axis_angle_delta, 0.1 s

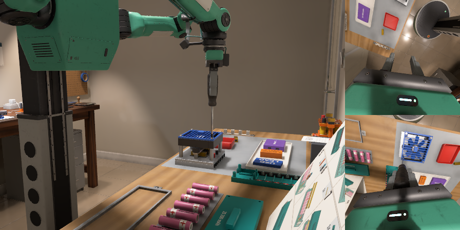R 591 18 242, -1 -1 -100, -36 93 0, 29. L 404 337 442, 0 -1 -100, -96 -28 0, 45. Base. Camera 877 -852 309, -43 89 -15, 90 44 -1

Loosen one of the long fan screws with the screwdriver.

right position: 0.1 0.0 -0.3; rotation: 0.03 0.00 1.00 30.0; gripper: 0.0
left position: 0.1 0.0 0.0
base: 0.0 0.0 0.0
